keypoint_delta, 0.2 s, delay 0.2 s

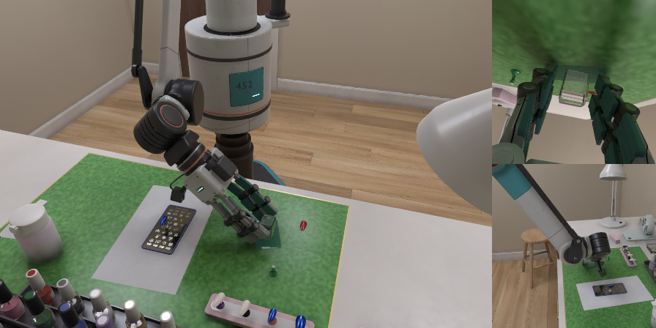R 15 513 514, 69 69 -23, 32 0 95, 48. Camera 545, -1 59 81, 100 2 0

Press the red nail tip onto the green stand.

R508475498490511503490511503
